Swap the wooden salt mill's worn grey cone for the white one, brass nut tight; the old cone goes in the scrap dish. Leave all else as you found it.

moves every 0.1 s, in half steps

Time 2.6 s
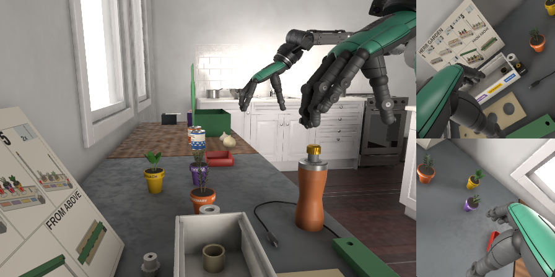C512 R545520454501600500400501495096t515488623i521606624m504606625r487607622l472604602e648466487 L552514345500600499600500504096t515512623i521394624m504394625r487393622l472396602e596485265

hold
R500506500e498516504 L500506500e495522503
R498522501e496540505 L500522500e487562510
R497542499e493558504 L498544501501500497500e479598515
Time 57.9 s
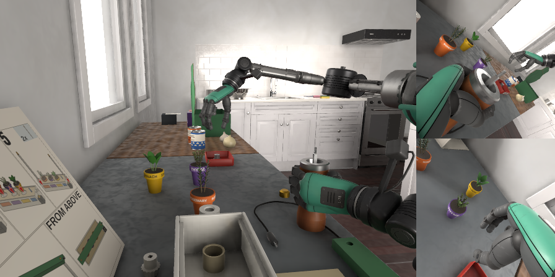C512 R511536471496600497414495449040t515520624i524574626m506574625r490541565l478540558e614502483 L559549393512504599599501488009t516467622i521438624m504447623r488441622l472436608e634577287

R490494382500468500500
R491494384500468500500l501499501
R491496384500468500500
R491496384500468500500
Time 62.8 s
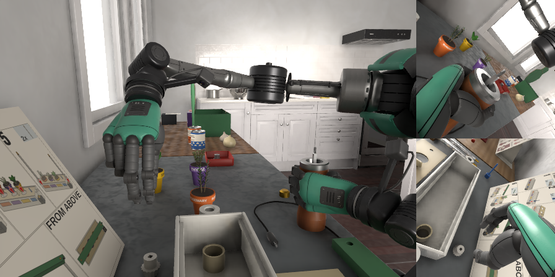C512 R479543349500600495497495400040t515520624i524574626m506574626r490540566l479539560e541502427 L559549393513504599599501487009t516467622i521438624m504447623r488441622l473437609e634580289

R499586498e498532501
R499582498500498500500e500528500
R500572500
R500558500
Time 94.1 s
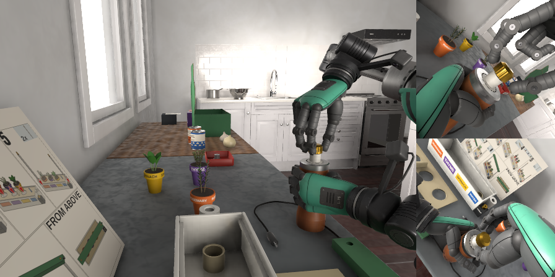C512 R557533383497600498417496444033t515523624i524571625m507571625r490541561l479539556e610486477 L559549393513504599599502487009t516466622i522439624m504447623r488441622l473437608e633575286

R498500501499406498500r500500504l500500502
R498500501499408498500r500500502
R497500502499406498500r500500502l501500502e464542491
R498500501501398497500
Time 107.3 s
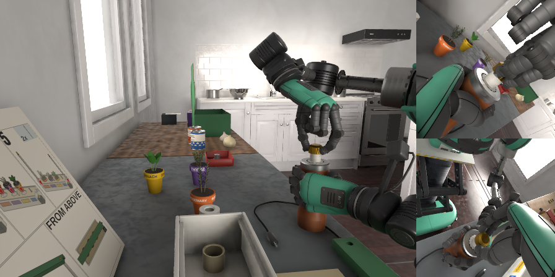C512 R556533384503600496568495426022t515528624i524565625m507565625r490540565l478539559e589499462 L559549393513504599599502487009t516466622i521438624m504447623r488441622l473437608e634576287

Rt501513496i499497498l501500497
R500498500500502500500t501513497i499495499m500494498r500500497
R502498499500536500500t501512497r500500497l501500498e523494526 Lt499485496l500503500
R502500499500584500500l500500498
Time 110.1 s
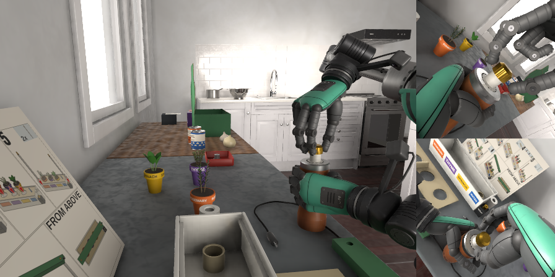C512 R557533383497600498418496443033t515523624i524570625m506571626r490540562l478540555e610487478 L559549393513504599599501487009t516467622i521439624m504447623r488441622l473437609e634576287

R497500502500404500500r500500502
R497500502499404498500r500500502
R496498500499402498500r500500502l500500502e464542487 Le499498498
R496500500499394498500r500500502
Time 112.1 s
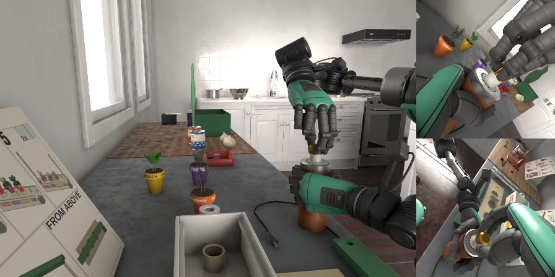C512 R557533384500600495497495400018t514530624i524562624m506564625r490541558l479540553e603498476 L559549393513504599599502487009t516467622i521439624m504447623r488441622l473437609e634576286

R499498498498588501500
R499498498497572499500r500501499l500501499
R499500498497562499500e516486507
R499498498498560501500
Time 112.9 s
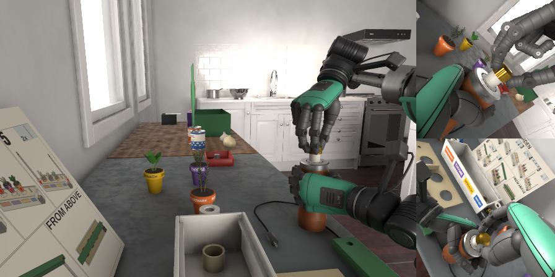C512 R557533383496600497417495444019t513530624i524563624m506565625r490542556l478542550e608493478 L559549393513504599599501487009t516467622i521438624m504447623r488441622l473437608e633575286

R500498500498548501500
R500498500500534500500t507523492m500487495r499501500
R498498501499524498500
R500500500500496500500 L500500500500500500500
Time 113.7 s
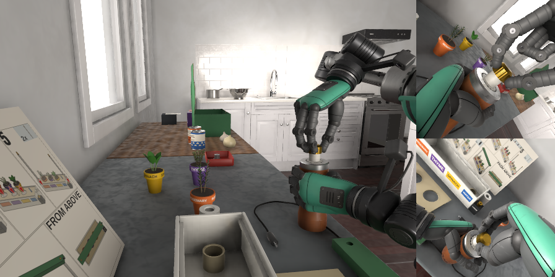C512 R557533383495600498407495463017t515531623i524561624m507566625r490543556l478542550e605490476 L559549393514505599599501486009t516466622i521438624m504447623r488441622l473438608e633576286

R500500500500516500500t504523491i498491497
R500500500498532501500t504524491m498484493
R500500500498540501500 Li500507498l501503499
R500500500500538500500t506524491m499484493
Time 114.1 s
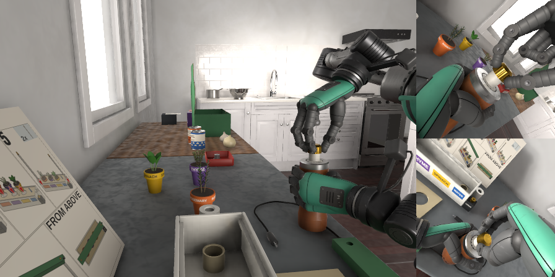C512 R557533383495600498402494483017t514531623i523561624m506566625r490543556l478542550e602488473 L559549393514505599599501486009t516467622i522439624m504447623r488441622l473438608e633576286

R500500500500524500500
hold
Ll500501500
hold
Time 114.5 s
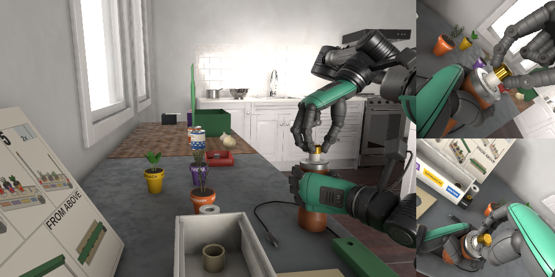C512 R557533383494600499401494490017t514531623i523561624m507566625r490543556l478542550e600487470 L559549394514505599599501486009t515467622i522439623m504447623r488441622l474438608e633576286

Rt505519494i499494498m499487495 Lt499488497i500504499l500501500
Rt502506498i500498499m500496498 Lt500496499i500501500l500501500
R499500503500502500500t500499500i500501500m500501500 Lt500501500i500499500m500499500r500499500l500501500
Rt500499500i500501500m500501500 Lt500501500i500499500m500498500r500498500l500499500
R500498500t500499500i500502500m500502500 Lt500501500i500499500m500497500r500497500l500498500
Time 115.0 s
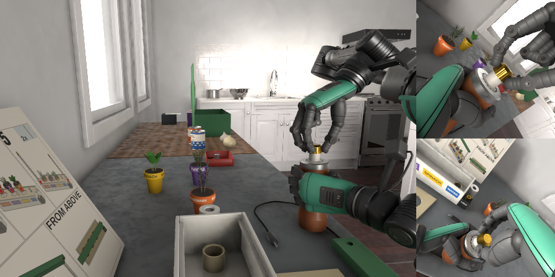C512 R557533383494600499401494490021t514529624i524562624m507568626r490543556l478542550e600487471 L559549393514505599599501486014t516470623i522437624m504446622r488440622l474438608e633576286

R500486500502500499500t500498500i500502500m500502500e502490499 L500500500t500501500i500498500m500497500r500497500l500497500
R501474502t500494500i500506500m500505500r500499501l500499501e505484497 Lt500504500i500494500m500492501r500493500l500494501
R504458507t501490501i500512501m500507500r500500503l501497503e512482500 Lt499513501i500485501m500484502r500486500l499486501
R507448512i500510501m499505500r500499505l500499504e518486510 Lt499521501i499478501m500481502r500482500l500484501
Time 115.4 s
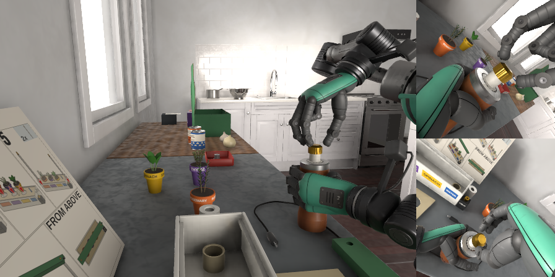C512 R557529384495600500401495490032t514524624i524569624m507573626r490542557l478541552e601484470 L559550393513505599599501487027t516475623i522430624m504437624r488432622l473430609e633576287

R511444522r501497505l501498504e524490513 Lt499528500i499479501m500480502r500479500l499480500
R513448529r500498505l501499505e529494517 Lt500530497i499482500m500479501r500481500l500485499
R517454536501500497500r500499504 L499498498t500524496i500491500m500483500l500491498
R520458541r500501503l500501503 L500498496t501509499i500498500l500495498
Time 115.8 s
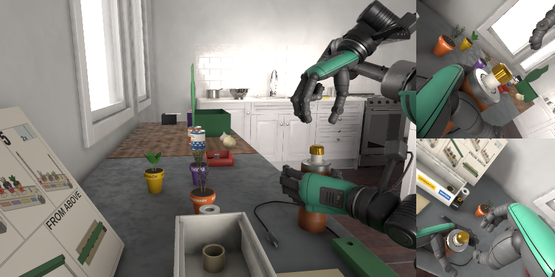C512 R560518389495600499401495490041t515519625i524575625m506575626r490540564l479539557e607483474 L559549393513505599599501487087t515510622i521405625m504411625r487408622l473409608e633576286

R522466545r500500502l500500502 L499498491t502500501m500496500
R523472547 L500496488t500490502
R521478543 L499496487t499489502
R518482538502502499500 L498496485l499497499
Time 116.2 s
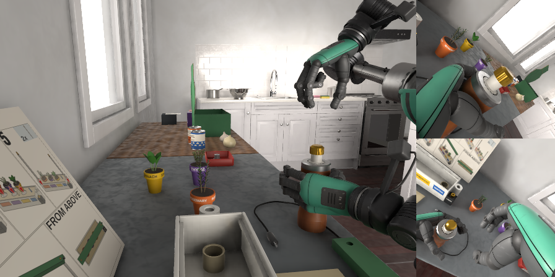C512 R564512398496600499401495490042t515518625i524575625m506575626r490540566l478539559e615487480 L559549391513505599599501487083t515504624i521407625m504407625r487407622l473408608e633575284

R514486531 L498496480
R512490523 L496496474
R507494512 L493496462t500499500
L492494449
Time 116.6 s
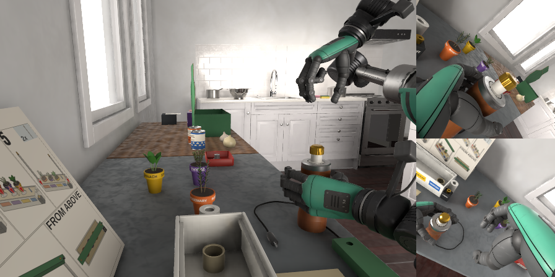C512 R567510403496600499401496491042t515518625i524575625m506575626r490540566l478539559e619489483 L558548386513505599599501487079t515500624i521407625m504407625r487407622l472405607e633573279

L493492430
L489486416
L488476411
L489470416
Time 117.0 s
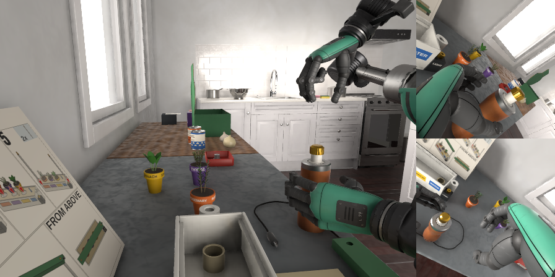C512 R567510403496600499401496490042t515518625i524575625m506575626r490540566l478539559e619489483 L556546372513505599599501487078t515500624i521407625m504407625r487407622l472405607e634566265

L494468431
L494470448
L497480472
hold
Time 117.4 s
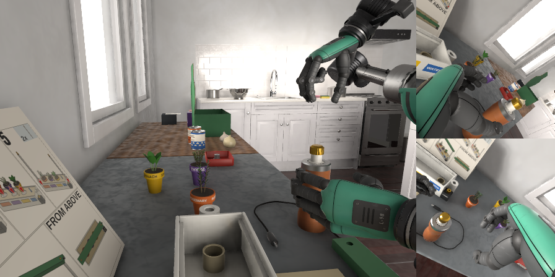C512 R567510403496600499401496491042t515518625i524575625m506575626r490540566l478539559e619489483 L555540359514505599599501486078t515500624i521407625m504407625r488407622l472405607e636561258

L500500500
hold
hold
hold
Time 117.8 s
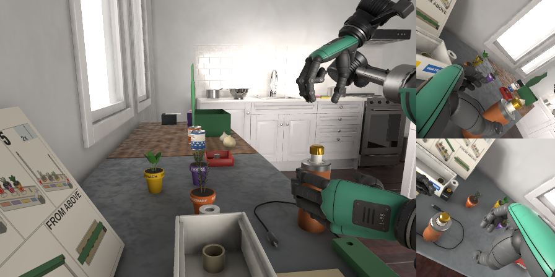C512 R567510403496600500401496491042t515518625i524575625m506575626r490540566l478539559e619489483 L555540359514505599599501486078t515500624i521407625m504407625r488407622l472405607e636561258

hold
hold
hold
hold
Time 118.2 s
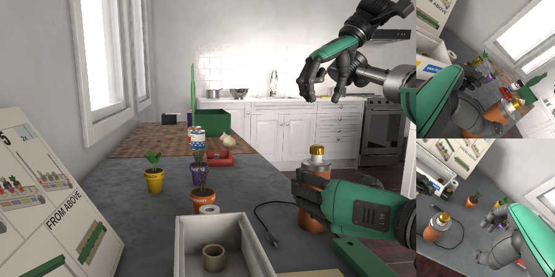C512 R567510403496600500401496491042t515518625i524575625m506575626r490540566l478539559e619489483 L555540359514505599599501486078t515500624i521407625m504407625r487407622l472405607e636561258

hold
hold
hold
hold
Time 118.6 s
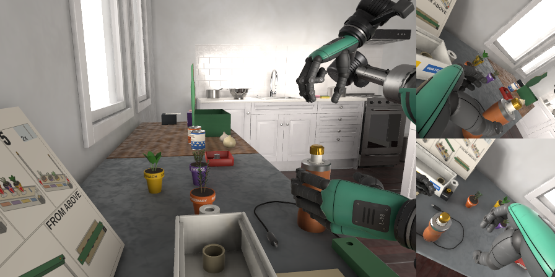C512 R567510403496600500401496491042t515518625i524575625m506575626r490540566l478539559e619489483 L555540359514505599599501486078t515500624i521407625m504407625r488407622l472405607e636561258

done
